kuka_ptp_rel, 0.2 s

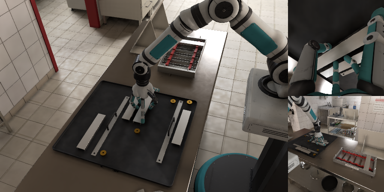R joints -9 43 97 0 40 10, 616 93 27, 0 0 -100, 100 0 0, 50, tips 0 -33 146, 111 -36 131, 19 27 147, -20 26 147, -113 -37 129. Torso joints 742. Base. Camera 278 907 933, 27 -67 -69, -94 -34 -4

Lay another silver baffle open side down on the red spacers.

PTP_REL {A1 -0.03, A2 0.36, A3 0.10, A4 0.00, A5 -0.47, A6 0.03}
GRIP(49.4)
